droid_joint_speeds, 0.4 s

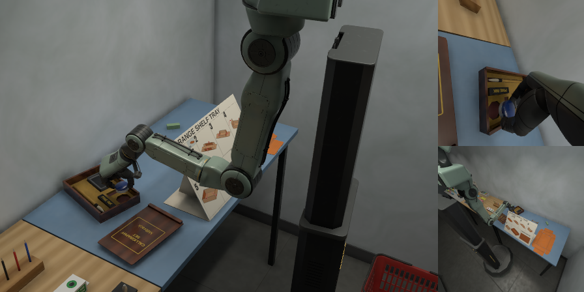R joints 5 2 100 -4 -66 -30, 587 -67 79, 1 -38 -93, 95 30 -12, 25, tips 20 26 148, 20 85 150, 8 54 76, -14 52 67. Torso joints 830. Base. Camera -181 1058 1093, 29 -79 -54, -94 -35 2

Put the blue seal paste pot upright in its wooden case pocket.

[0.01, 0.00, -0.12, -0.01, 0.09, 0.03, 0.92, 0.000, 0.000, 0.000, 0.000, 0.000, 0.000, 0.000, 0.000, 0.000, 0.000, 0.000, 0.000, 0.000, 0.000, 0.000, 0.000]
